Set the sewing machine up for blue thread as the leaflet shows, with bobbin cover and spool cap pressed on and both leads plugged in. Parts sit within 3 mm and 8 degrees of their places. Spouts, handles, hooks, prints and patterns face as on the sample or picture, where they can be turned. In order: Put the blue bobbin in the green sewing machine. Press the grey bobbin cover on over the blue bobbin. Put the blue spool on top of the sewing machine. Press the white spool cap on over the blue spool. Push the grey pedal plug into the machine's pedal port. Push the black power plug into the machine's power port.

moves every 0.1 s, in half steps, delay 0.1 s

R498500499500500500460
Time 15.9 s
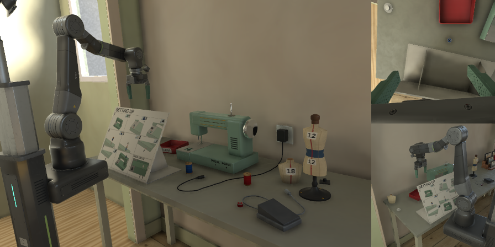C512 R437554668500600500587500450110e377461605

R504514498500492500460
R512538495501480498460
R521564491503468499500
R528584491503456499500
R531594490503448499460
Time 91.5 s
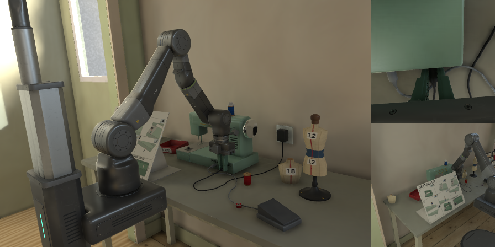C512 R534629573499600499567500426012e492489557

hold
R505500503
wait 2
R511500508
R516500513
R519500516
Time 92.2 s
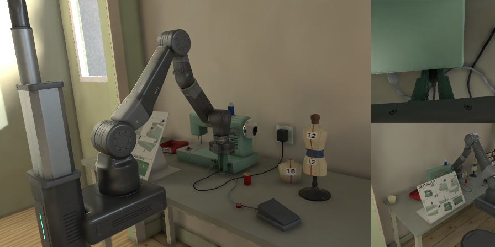C512 R535629573499600499567500426012e492490557

R521500518
R521500517
hold
hold
R507500506
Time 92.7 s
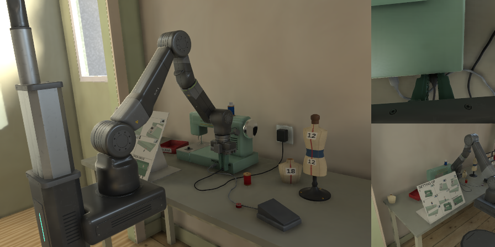C512 R535629574498600498567500426012e493491558

R500500498
R498500498
hold
R498498498
hold
R498498498500500500512
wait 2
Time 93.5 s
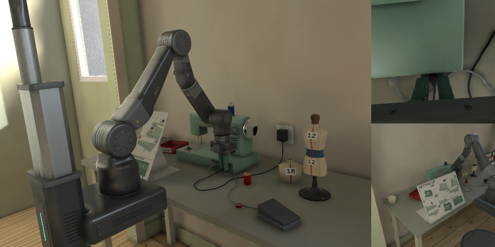C512 R536629574500600500567500426012e492490557

hold
hold
hold
hold
hold
R496472497
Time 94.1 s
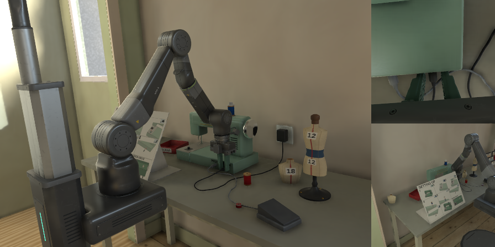C512 R535629573500600500567500426024e492490557

R493442494500500500526
R481418484
R470406476
R467404471
R469412471
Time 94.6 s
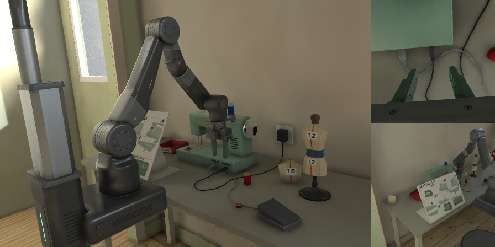C512 R531610570500600500567500426050e482478548

R474432476
R481454484
R491478492
hold
R500500500
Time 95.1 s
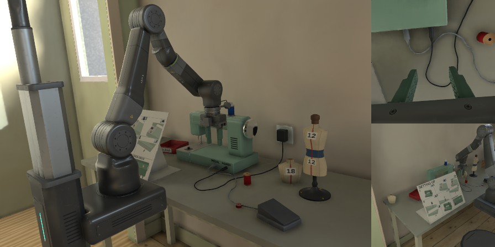C512 R526596565500600500567500426050e470469538

hold
hold
hold
hold
hold
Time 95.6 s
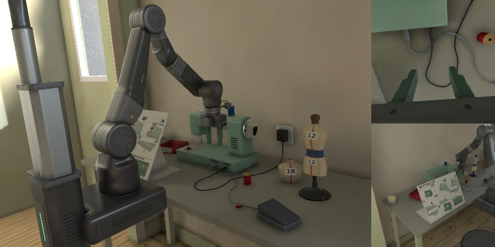C512 R526596565500600499567500426050e471469538

hold
hold
hold
hold
hold
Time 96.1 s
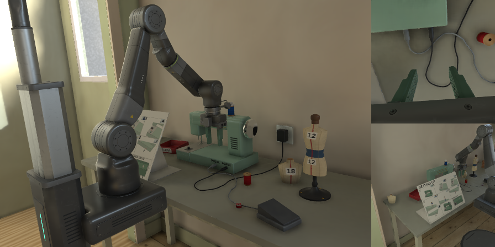C512 R526596565500600500567500426050e471469538

done
